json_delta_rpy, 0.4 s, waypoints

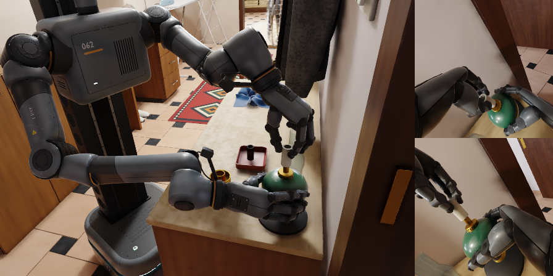R 719 26 97, 16 95 -26, 99 -16 3, 96, tips 17 -10 123, 29 103 124, 6 105 125, -17 99 121. L 723 30 203, 0 0 -100, -99 -14 0, 14, tips 17 -29 124, 25 -59 125, 6 -60 125, -14 -42 56. Base. Camera 967 -439 549, -61 60 -52, 73 68 -8

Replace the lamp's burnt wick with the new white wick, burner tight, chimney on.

{"right": {"position": {"x": 0.6, "y": -0.2, "z": -2.1}, "rotation": {"roll": 0.2, "pitch": 0.8, "yaw": 0.3}, "grip": 0.85, "thumb": {"thumb_x": 3.1, "thumb_y": 25.1, "thumb_z": 3.7}, "index": {"index_x": 5.0, "index_y": -12.0, "index_z": 3.0}, "middle": {"middle_x": -6.0, "middle_y": -14.9, "middle_z": 1.0}, "ring": {"ring_x": -0.1, "ring_y": -0.2, "ring_z": 0.0}}, "left": {"position": {"x": 0.4, "y": -0.2, "z": -9.6}, "rotation": {"roll": -0.1, "pitch": -0.3, "yaw": -0.8}, "grip": 0.01, "thumb": {"thumb_x": 1.0, "thumb_y": -10.6, "thumb_z": -2.5}, "index": {"index_x": 0.0, "index_y": 5.5, "index_z": -2.0}, "middle": {"middle_x": 0.0, "middle_y": 6.1, "middle_z": -3.1}, "ring": {"ring_x": 0.1, "ring_y": 0.2, "ring_z": 0.2}}, "base": {"forward": 0.0, "left": 0.0, "turn_left": -0.1}}
